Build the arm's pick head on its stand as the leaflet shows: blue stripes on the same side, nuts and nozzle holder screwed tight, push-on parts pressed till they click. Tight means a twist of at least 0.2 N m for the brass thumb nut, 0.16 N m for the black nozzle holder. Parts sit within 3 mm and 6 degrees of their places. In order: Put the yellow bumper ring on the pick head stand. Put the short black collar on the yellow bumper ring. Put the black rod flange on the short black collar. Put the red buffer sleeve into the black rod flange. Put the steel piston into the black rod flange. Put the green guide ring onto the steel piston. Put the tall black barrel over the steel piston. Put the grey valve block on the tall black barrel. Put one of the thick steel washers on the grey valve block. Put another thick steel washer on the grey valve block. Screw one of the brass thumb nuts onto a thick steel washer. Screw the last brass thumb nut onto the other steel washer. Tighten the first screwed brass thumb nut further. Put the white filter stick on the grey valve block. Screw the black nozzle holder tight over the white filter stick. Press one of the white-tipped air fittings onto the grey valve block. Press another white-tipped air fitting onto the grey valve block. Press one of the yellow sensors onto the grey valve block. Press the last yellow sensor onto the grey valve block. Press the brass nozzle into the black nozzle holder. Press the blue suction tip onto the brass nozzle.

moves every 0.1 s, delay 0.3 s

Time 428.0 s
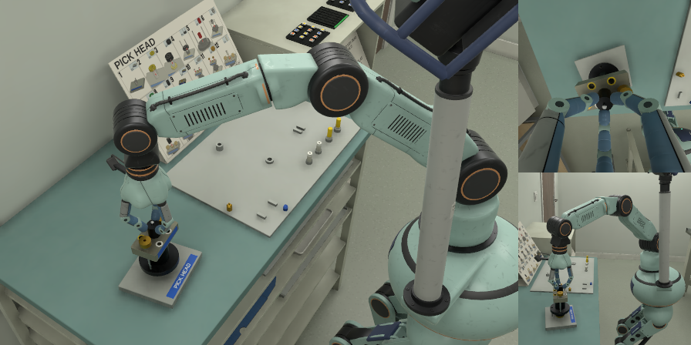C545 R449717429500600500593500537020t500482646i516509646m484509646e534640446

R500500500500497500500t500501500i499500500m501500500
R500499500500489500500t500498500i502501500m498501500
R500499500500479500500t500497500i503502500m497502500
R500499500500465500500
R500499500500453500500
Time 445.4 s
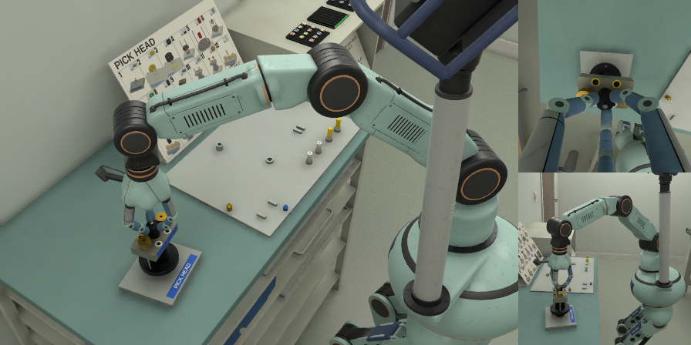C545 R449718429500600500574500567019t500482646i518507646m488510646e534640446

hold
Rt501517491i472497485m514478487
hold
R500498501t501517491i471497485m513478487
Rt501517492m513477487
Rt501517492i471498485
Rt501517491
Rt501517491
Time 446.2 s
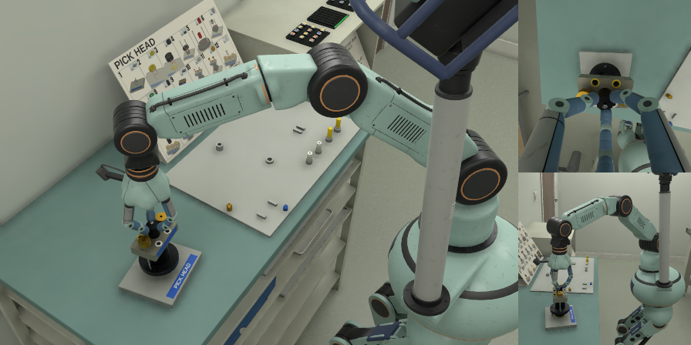C545 R449718429500600500574500567020t500482646i517507646m487510646e534640446

Rt501513494i478494489m513485490
Rt500504498i492499497m504494497
Rt500499500i501501500m499500500
Rt500497500i502502500m497501500
Rt500497500i502502500m497501500
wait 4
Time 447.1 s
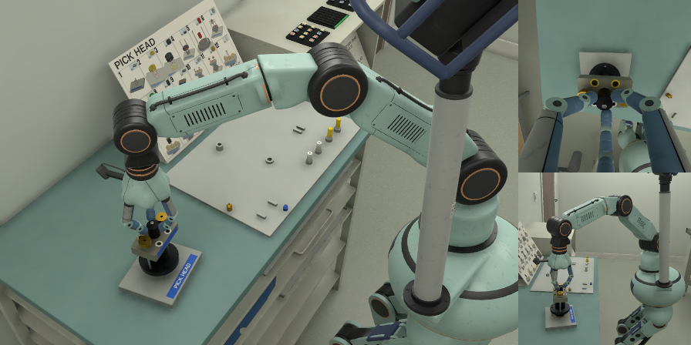C545 R449718429499600500575500566026t500479646i520508646m484512647e534640446

hold
hold
hold
R500501499
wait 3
R500493500
R500487500
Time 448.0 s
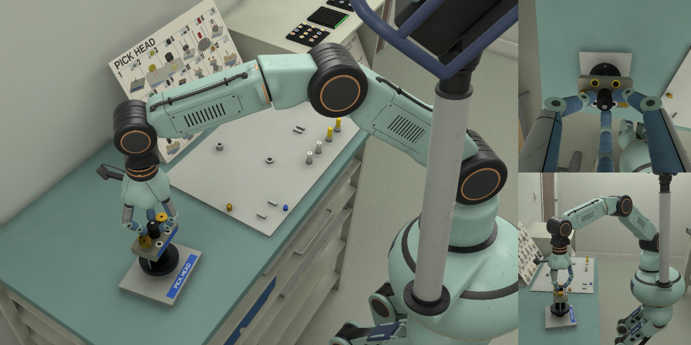C545 R449718429500600500575500566028t500478646i521509647m483512647e534640446

R500485500i500501500m498500500
R500488500i499502500m497500500
R500491500m497499500
R500495500
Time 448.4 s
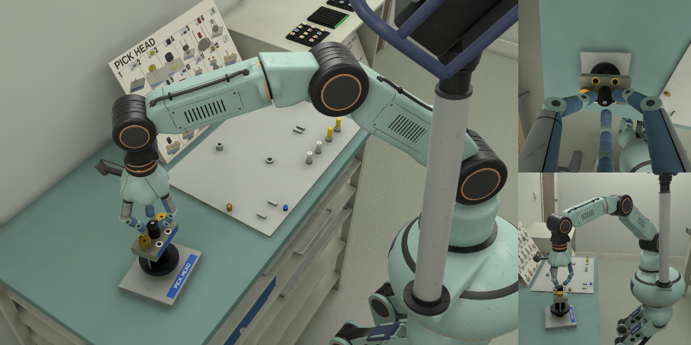C545 R449713429499600500575500566028t500478646i521509647m483512647e535639446

R500498500t500499500i500501500
hold
hold
Rt500497501i503502501m497502501
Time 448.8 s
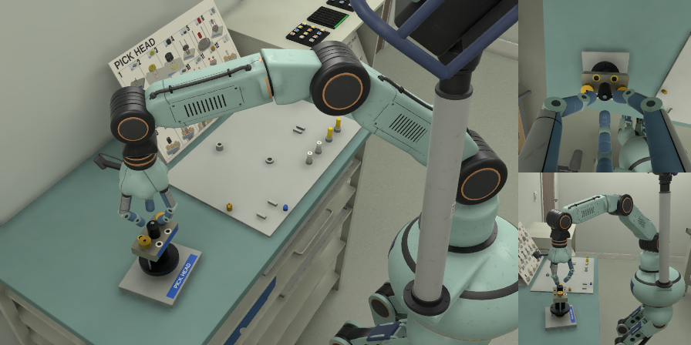C545 R449711429500600500575500566030t500477646i520511647m480511647e535639446

Rt500483505i515509504m485509504
Rt500462505i533519504m467519504
Rt500452500i543525500m457525500
Rt500461495i536521495m464521495
Rt500478495i521512495m479512495
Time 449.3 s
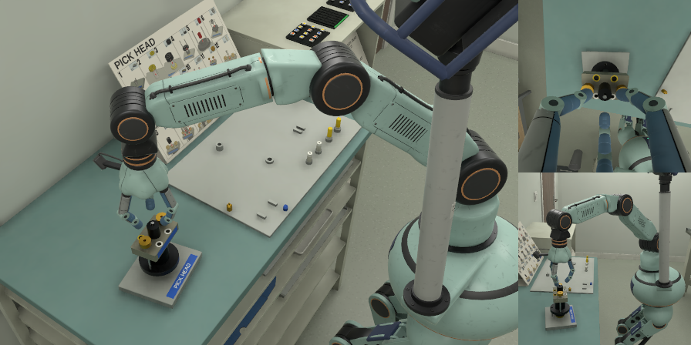C545 R449711429500600500575500566066t500458652i535520651m465520651e535639446

Rt500491497
hold
hold
R500493500t500506501i495497500m505497500
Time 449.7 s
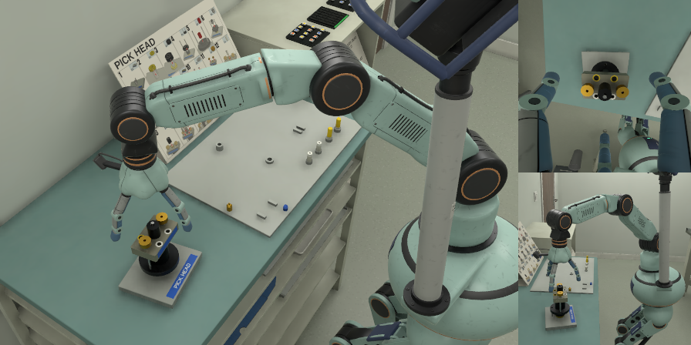C545 R449711429500600500575500566142t500419647i570540647m430541647e535639446

R501486501t500514500i490494500m510494500
R507483507500497500500t500512500m509495500
R513486513500494500500t500508499i492495499m509495499
R521496521500489500500t500505499i491495499m509495499
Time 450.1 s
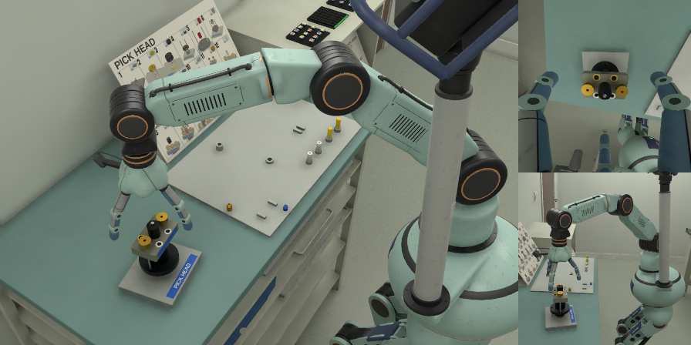C545 R449708429499600500575500566134t500425648i565538647m435538647e535639446

R527508527500484500500t500505500i491495500m509495500
R530514531500483500500t500506500i490494500m510494500
R533515533501482500500t500507500i490494500m510494500
R534516534501482500500t500508500i490494500m510494500
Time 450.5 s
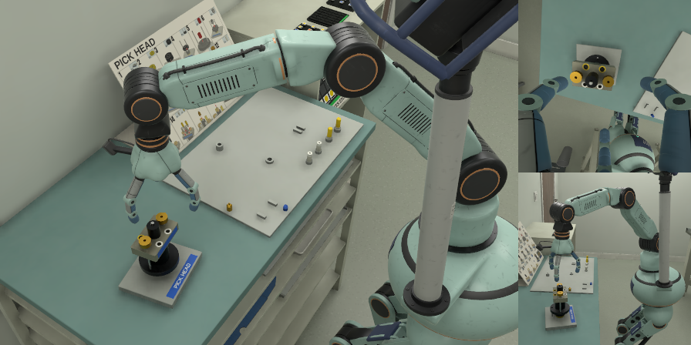C545 R458706438499600500564501577110t500435647i554531647m447531647e544629452

R533516533500482499500t500508500i490494499m510494498
R533516533500482499500t500508500i490494495m510494494
R533516534500482500500t500508500i489494491m510494491
R533515533500482500500t500508500i488494487m511494488
